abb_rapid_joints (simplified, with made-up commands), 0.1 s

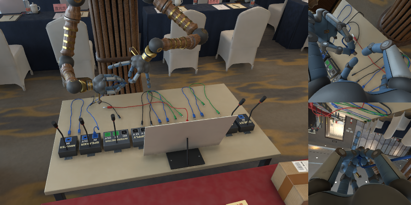R joints 73 20 -84 100 102 -87 -139, 522 -11 196, -17 98 -13, -87 -9 49, 9, tips 0 -15 178, 13 0 179, 0 14 178, -13 -1 178. L joints 57 60 -95 121 86 -75 58, 504 37 210, -17 -57 -81, -99 9 14, 23, tips 0 22 162, 141 0 161, 0 -21 162, -143 0 160. Torso joints 384. Base. Camera 1773 -47 965, -79 15 -60, 19 98 0
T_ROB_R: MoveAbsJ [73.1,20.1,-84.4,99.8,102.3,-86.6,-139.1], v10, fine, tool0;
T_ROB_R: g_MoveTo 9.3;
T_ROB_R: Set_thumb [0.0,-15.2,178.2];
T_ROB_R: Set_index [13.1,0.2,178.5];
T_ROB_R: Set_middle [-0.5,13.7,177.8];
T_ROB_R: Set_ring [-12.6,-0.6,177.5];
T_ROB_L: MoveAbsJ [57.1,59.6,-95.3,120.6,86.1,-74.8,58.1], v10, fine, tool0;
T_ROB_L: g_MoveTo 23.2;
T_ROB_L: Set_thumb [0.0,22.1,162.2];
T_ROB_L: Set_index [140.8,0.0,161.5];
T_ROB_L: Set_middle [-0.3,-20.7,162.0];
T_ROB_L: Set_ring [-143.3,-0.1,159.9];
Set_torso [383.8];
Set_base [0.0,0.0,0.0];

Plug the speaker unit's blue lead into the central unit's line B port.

T_ROB_R: MoveAbsJ [80.6,17.1,-89.0,103.2,98.2,-85.5,-129.5], v300, fine, tool0;
T_ROB_R: g_MoveTo 0.0;
T_ROB_R: Set_thumb [0.0,9.8,161.1];
T_ROB_R: Set_index [-23.9,0.2,150.0];
T_ROB_R: Set_middle [-0.5,-21.8,150.8];
T_ROB_R: Set_ring [20.9,0.4,151.0];
T_ROB_L: MoveAbsJ [59.6,60.7,-95.7,124.2,87.2,-75.3,59.5], v200, fine, tool0;
T_ROB_L: g_MoveTo 23.3;
T_ROB_L: Set_thumb [0.0,21.7,162.7];
T_ROB_L: Set_index [145.7,0.0,158.1];
T_ROB_L: Set_middle [-0.3,-21.3,162.5];
T_ROB_L: Set_ring [-145.1,-0.1,158.4];
Set_base [0.0,-0.1,0.0];
